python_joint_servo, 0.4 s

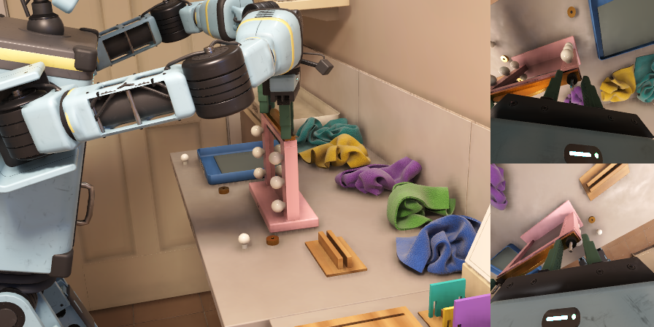R joints 117 27 -90 86 -80 96 -97, 510 -124 224, 0 0 -100, -39 -92 0, 37. L joints 121 21 -97 81 -75 91 26, 522 93 224, 1 0 -100, 54 84 0, 37. Torso joints 487. Base. Camera 186 -1296 586, 18 92 -33, 97 -21 -6
right.servo_j([2.036, 0.463, -1.562, 1.509, -1.395, 1.683, -1.685])
right.gripper.move(0.037)
left.servo_j([2.120, 0.365, -1.699, 1.410, -1.303, 1.586, 0.457])
left.gripper.move(0.037)
torso.move(0.487)
base.move(0.000, 0.000, 0.000)

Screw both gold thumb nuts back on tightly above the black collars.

right.servo_j([2.084, 0.644, -1.486, 1.665, -1.301, 1.681, -1.434])
right.gripper.move(0.042)
left.servo_j([2.232, 0.461, -1.686, 1.598, -1.209, 1.626, 0.741])
left.gripper.move(0.042)
torso.move(0.489)
